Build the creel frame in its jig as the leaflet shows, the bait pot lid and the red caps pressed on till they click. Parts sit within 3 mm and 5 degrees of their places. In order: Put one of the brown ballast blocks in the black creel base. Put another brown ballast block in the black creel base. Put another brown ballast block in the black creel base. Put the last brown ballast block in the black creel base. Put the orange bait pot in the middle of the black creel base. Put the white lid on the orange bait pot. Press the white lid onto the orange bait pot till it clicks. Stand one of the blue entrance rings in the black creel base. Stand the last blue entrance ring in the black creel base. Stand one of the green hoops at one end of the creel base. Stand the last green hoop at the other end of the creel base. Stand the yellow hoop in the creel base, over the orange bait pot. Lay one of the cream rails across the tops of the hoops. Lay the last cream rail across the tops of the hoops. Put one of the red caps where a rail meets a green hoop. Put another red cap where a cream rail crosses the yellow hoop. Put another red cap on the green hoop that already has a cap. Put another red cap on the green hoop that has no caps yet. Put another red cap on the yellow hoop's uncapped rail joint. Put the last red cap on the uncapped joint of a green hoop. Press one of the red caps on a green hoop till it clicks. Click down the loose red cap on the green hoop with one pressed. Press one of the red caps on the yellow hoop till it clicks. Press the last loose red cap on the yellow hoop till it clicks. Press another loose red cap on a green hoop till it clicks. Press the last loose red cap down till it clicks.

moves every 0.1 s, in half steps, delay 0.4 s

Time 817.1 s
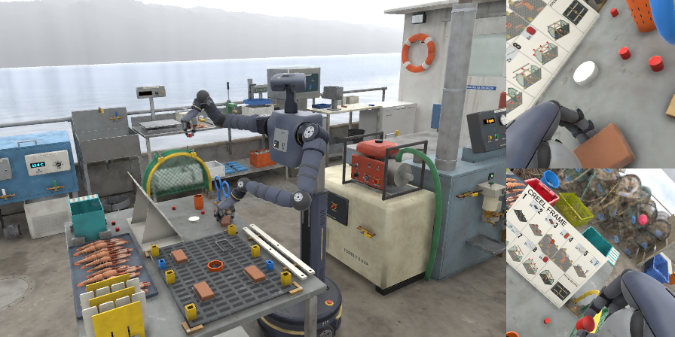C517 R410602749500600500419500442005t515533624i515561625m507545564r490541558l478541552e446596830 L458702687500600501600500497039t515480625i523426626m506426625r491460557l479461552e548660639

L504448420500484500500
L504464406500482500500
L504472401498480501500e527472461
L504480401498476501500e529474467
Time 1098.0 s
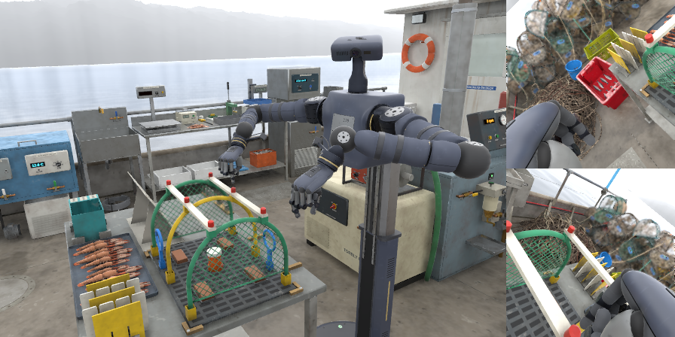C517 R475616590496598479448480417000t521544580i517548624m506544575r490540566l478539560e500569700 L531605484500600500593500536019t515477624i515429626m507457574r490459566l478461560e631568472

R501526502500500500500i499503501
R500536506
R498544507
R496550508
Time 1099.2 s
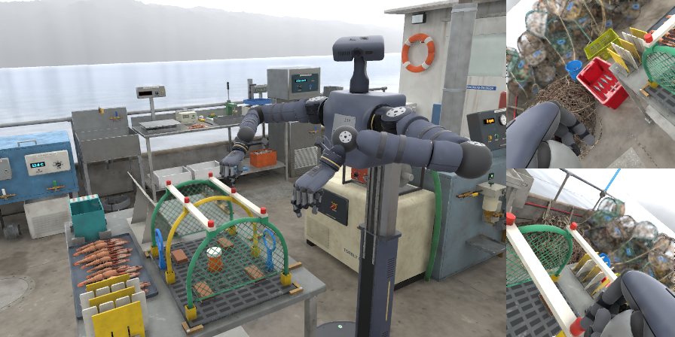C517 R476621590494597478448478417000t521544580i517549625m506544575r490540566l478539560e501571701 L532605484500600500593500536019t515477624i515429626m507457574r490459566l478461560e631568472

Ri500498500
Ri500499500
hold
hold
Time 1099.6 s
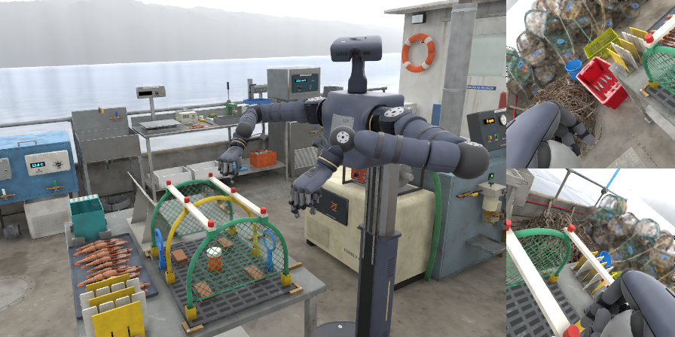C517 R475616590495598480448480417000t521544580i517549625m506544575r490540566l478539560e500569700 L531605484500600500593500536019t515477624i515429626m507457574r490459566l478461560e631568472

R500502500
R500502500
hold
hold
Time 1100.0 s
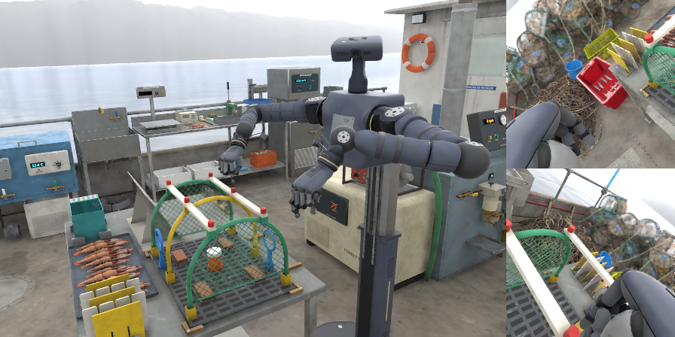C517 R475616590496598479448480417000t521544580i517548625m506544575r490540566l478539560e500569700 L531605484500600500593500536019t515477624i515429626m507457574r490459566l478461560e631568472

hold
R480500490500506500500
R461500478500514500500
R443500469500520500500e474500456
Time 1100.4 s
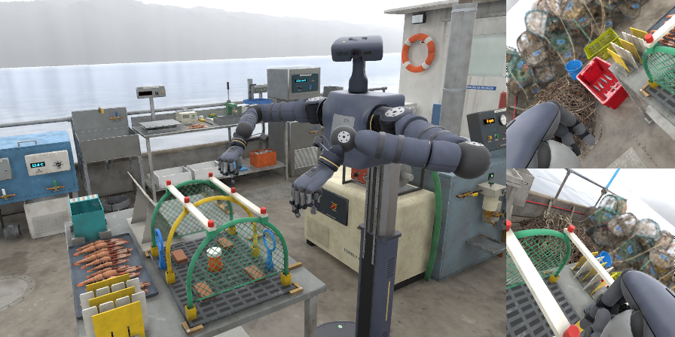C517 R475616590495598479448480417000t521544580i517548625m506544575r490540566l478539560e500569700 L531605484500600500593500536019t515477624i515429626m507457574r490459566l478461560e631568472

R429500461500526500500
R422498457500530500500
R421500455500530500500
R419500456501530502500
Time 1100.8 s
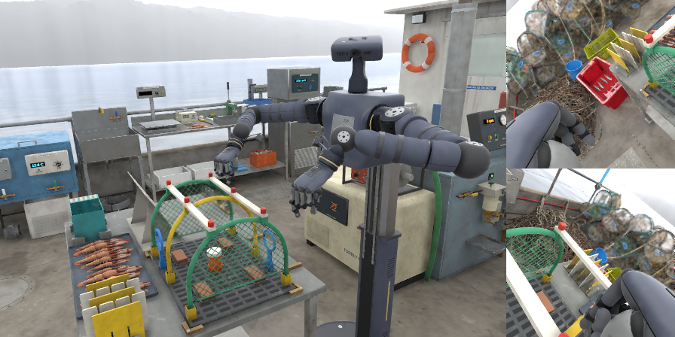C517 R470616587494598480442480421000t521544580i517548625m506544575r490540566l478539560e498570697 L531605485500600500593500536019t515477624i515429626m507457574r490459566l478461560e631568472

R420500458501530502500
R425500460501528502500e480498429
R435498463501524502500
R450498473501520502500
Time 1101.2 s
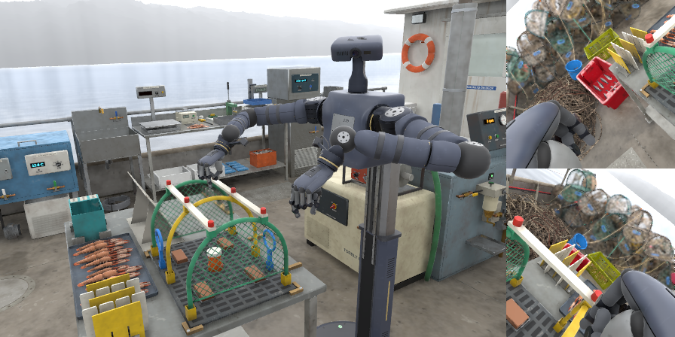C517 R452616577491598482427481435000t521544580i517548625m506544575r490540566l478539560e492571684 L531605484500600500593500536019t515477624i515429626m507457574r490459566l478461560e631568472

R466498482499514503500
R483500493
R496500499
R500500500500500500500
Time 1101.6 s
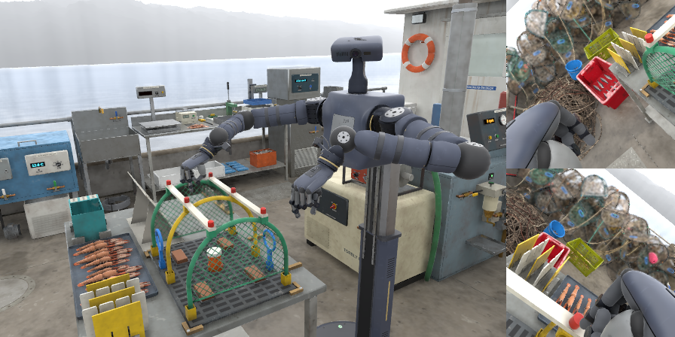C517 R437616569487598485416481450000t521544580i517548625m506544575r490540566l478539560e487571668 L531605484500600500593500537019t515477624i515429626m507457574r490459566l478461560e631568472

hold
hold
hold
hold
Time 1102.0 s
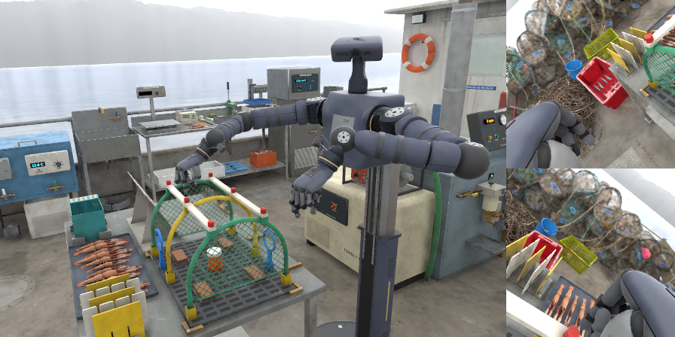C517 R433616567486598485414480454000t521544580i517548625m506544575r490540566l478539560e487572664 L531605484500600500593500536019t515477624i515429626m507457574r490459566l478461560e631568472

R503498501
R503498503
hold
hold
hold
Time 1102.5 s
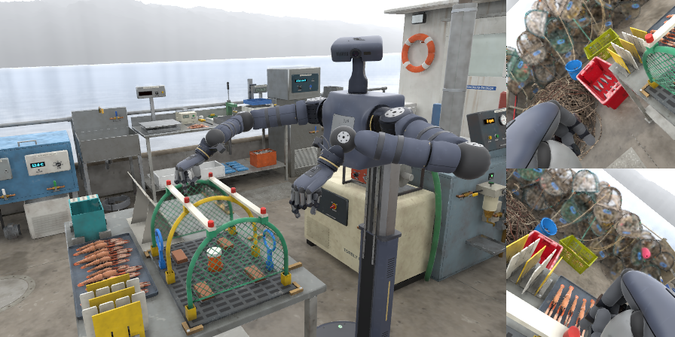C517 R433616567486598485414480454000t521544580i517548625m506544575r490540566l478539560e487572663 L531605484500600500593500536019t515477624i515429626m507457574r490459566l478461560e631568472

R502514499
R504526499
R504532501
R503528501
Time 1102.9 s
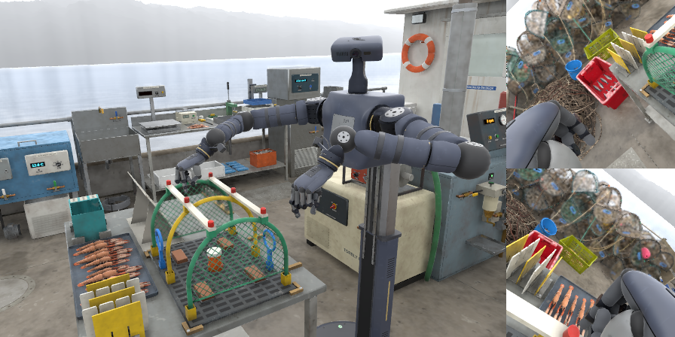C517 R434616568486598485413480454000t521544580i517548625m506544575r490540566l478539560e487572664 L531605484500600500593500536019t515477624i515429626m507457574r490459566l478461560e631568472

R503526501
R501534504
R499542504
R498550505
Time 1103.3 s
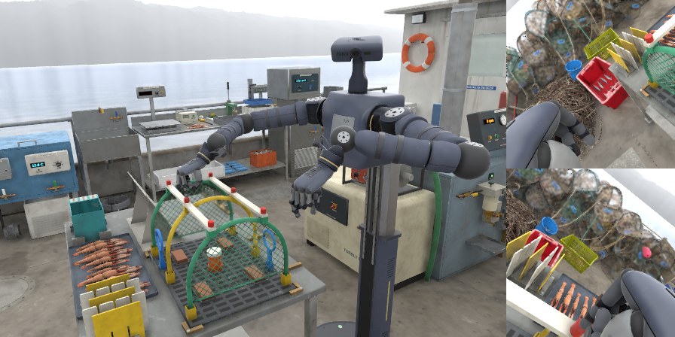C517 R434620567486598484414480454000t521544580i517548625m506544575r490540566l478539560e487574663 L531605484500600500593500536019t515477624i515429626m507457574r490459566l478461560e631568471

Ri500498499
R497546503
R497526503
R496502501e497484499
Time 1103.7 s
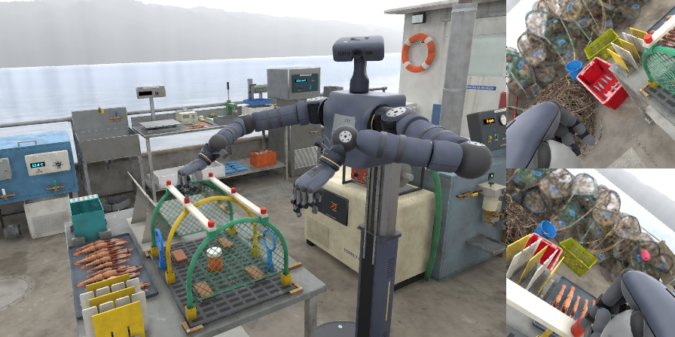C517 R435621567484597483414477454000t521544580i517549625m506544575r490540566l478539560e487575664 L532605485499600500593500536019t515477624i515429626m507457574r490459566l478461560e631568472

R494484500i501494498
R494468500
R499468503i500498500
R503484503i500501501
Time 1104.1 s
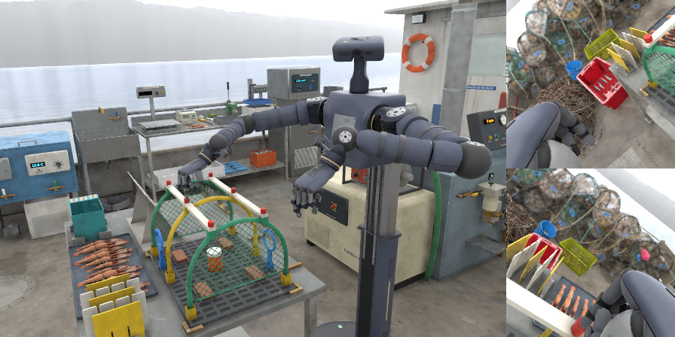C517 R435621567484597483414478454000t521544580i517550625m506544575r490540566l478539560e487575664 L532605484500600500593500536019t515477624i515429626m507457574r490459566l478461560e631568472

Ri500502501
hold
hold
hold
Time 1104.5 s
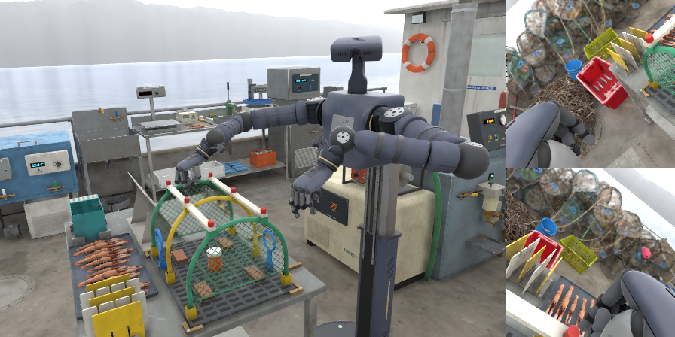C517 R434616567486598485413480454000t521544580i518546624m506544575r490540566l478539560e487572664 L531605484500600500593500536019t515477624i515429626m507457574r490459566l478461560e631568471

R500500500
hold
R500500500
R500502500
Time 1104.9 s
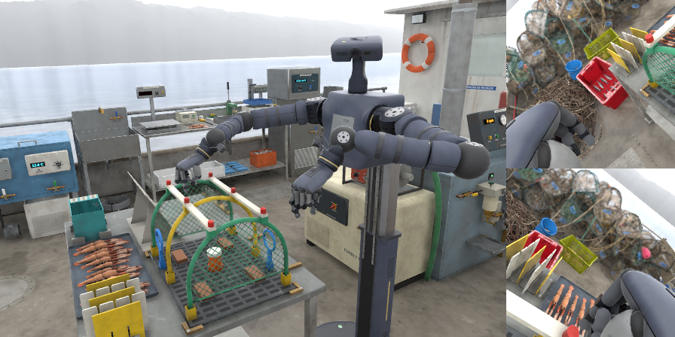C517 R433616567486598485413480454000t521544580i518548624m506544575r490540566l478539560e487572664 L531605484500600500593500536019t515477624i515429626m507457574r490459566l478461560e631568472

hold
hold
R490494520
R478488541
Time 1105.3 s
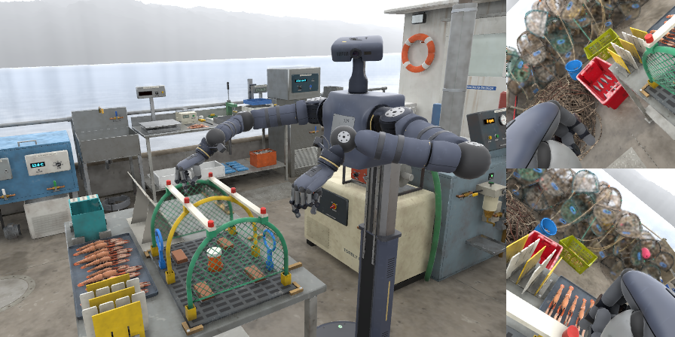C517 R434616567486598485414480454000t521544580i518548624m506544575r490540566l478539560e487572663 L531605484500600500593500536019t515477624i515429626m507457574r490459566l478461560e631568472

R466484560
R455484572
R447484579e511486549
R443488581e511486545
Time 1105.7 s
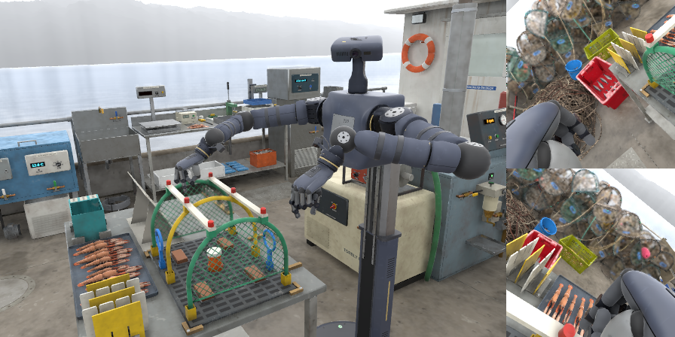C517 R432616570486598485414480454000t521544580i518548624m506544575r490540566l478539560e487572665 L531605484500600500593500536019t515477624i515429626m507457574r490459566l478461560e631568472

R442492579e511490538
R442494577e508492529
R442498579
R450506583
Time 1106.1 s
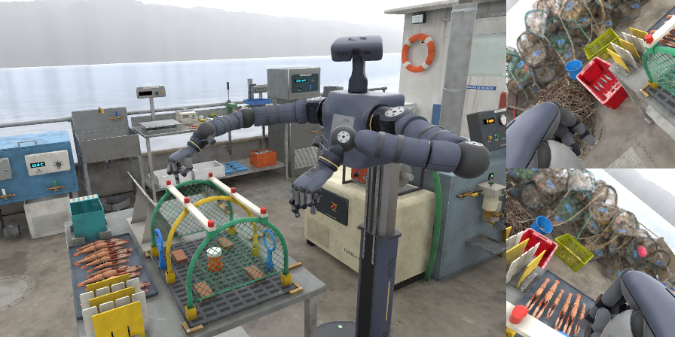C517 R422612586486598485414480454000t521544580i518548624m506544575r490540566l478539560e488569674 L531605484500600500593500536019t515477624i515429626m507457574r490459566l478461560e631568472

R466514581
R484520575
R497520558
R500516538
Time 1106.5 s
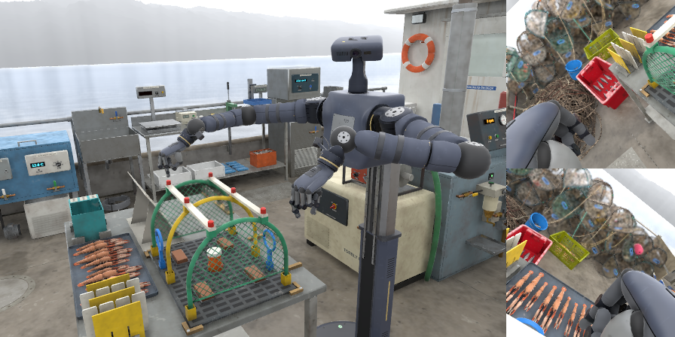C517 R410611603486598485414480454000t521544580i518548624m506544575r490540566l478539560e490568681 L531605484500600500593500536019t515477624i515429626m507457574r490459566l478461560e631568472

R502510518
hold
hold
hold
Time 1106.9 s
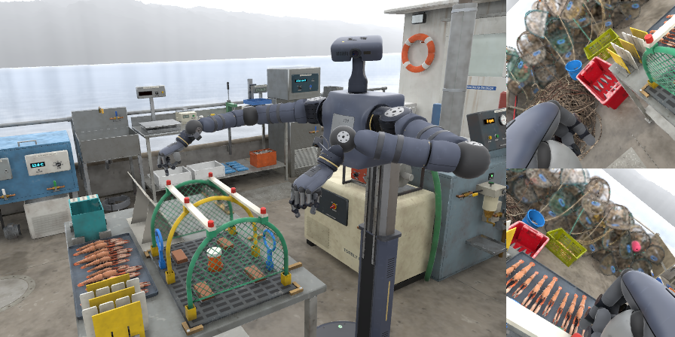C517 R406615618486598485413480454000t521544580i518548624m506544575r490540566l478539560e494569689 L531605485500600500593500536019t515477624i515429626m507457574r490459566l478461560e631568472

hold
hold
hold
R502498499
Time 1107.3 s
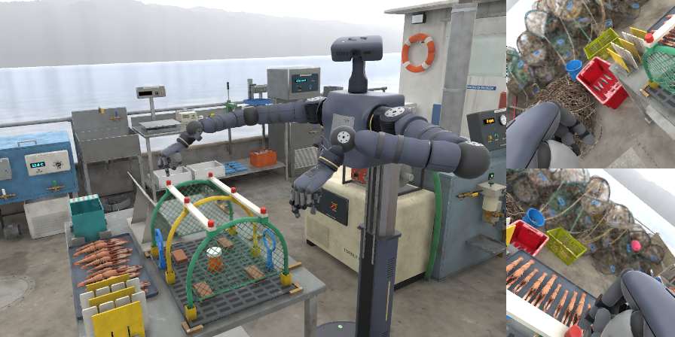C517 R406616619486598485414480454000t521544580i518548624m506544575r490540566l478539560e494570690 L531605484500600500593500536019t515477624i515429626m507457574r490459566l478461560e631568472

hold
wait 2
R501514504
R502526506498500501500
R501532504
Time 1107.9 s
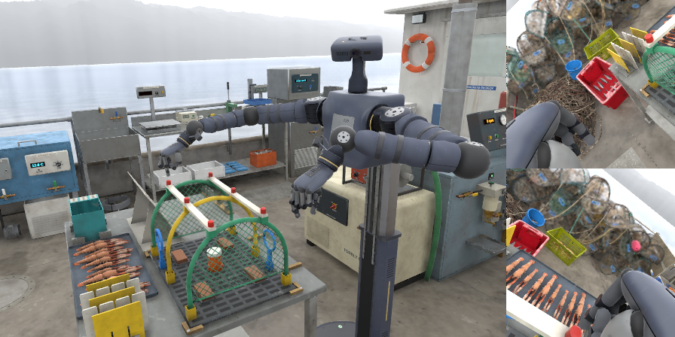C517 R407616619486598485413480454000t521544580i518548624m506544575r490540566l478539560e494570690 L531605484500600500593500536019t515477624i515429626m507457574r490459566l478461560e631568472

R501530504
R501526502e499502498
R501534504i499501500
R499544504i499501500
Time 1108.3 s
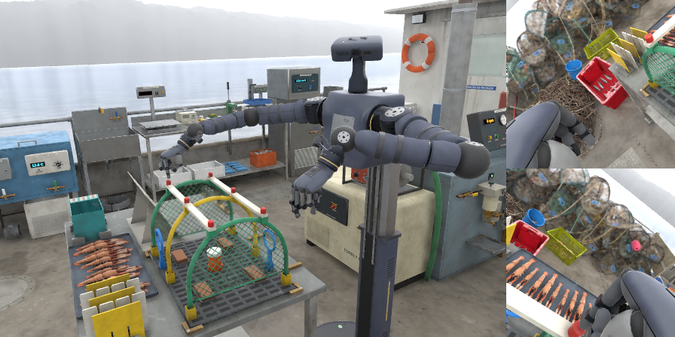C517 R407620619486598484414480454000t521544580i518548624m506544575r490540566l478539560e495571691 L531605484500600500593500536019t515477624i515429626m507457574r490459566l478461560e631568472

R498550505
R496550508i500501500
R498546507
R498524505
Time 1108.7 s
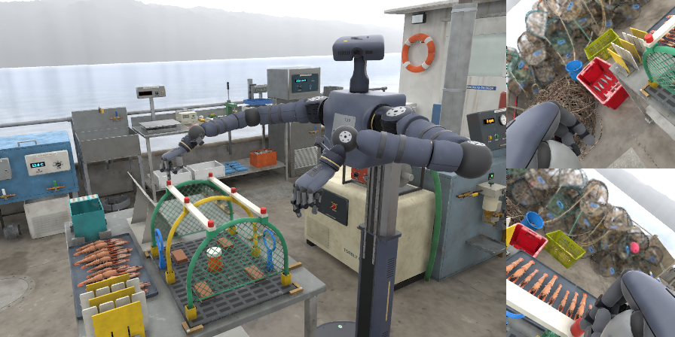C517 R407621619484597483414477454000t521544580i517547624m506544575r490540566l478539560e495571691 L532605484499600500593500536019t515477624i515429626m507457574r490459566l478461560e631568472

R499500503
R497480499
R499466496
R501468497i500501500
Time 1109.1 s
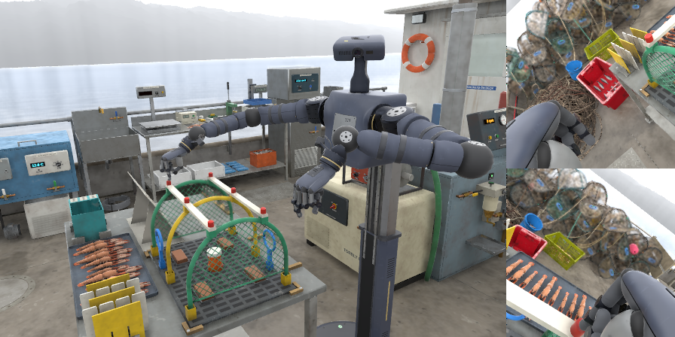C517 R407621619483597482414477454000t521544580i518547624m506544575r490540566l478539560e495572691 L532605484499600500593500536019t515477624i515429626m507457574r490459566l478461560e631568472

hold
R502496499502500499500i500501500
R499502498i500501500
hold
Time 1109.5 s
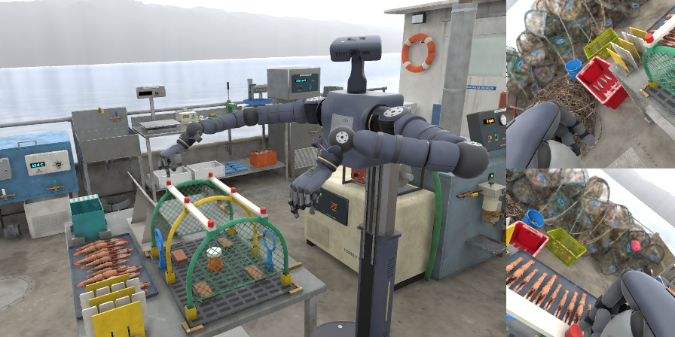C517 R406617619486598484414480454000t521544580i518545624m506544575r490540566l478539560e495570691 L530605484500600500593500536019t515477624i515429626m507457574r490459566l478461560e631568472

R501500502500502500500i500501500
R509484514500508500500
R520468527500516500500
R538470536498526501500i500501500
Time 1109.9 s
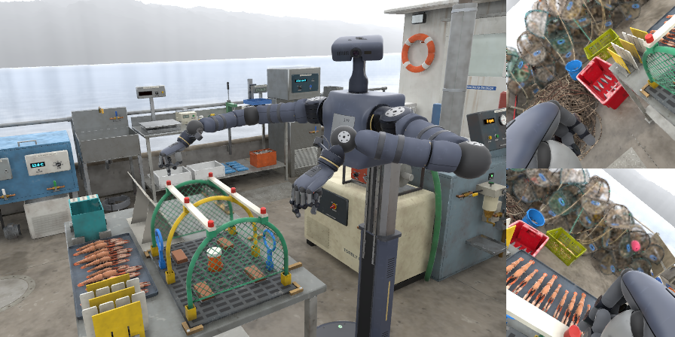C517 R407616619486598485413480454000t521543580i518545623m506544575r490540566l478539560e495570690 L531605484500600500593500536019t515477624i515429626m507457574r490459566l478461560e631568472

R553482539500532500500
R563492542500534500500
R565496541500536500500e533486548
R567500541500536500500e531490540
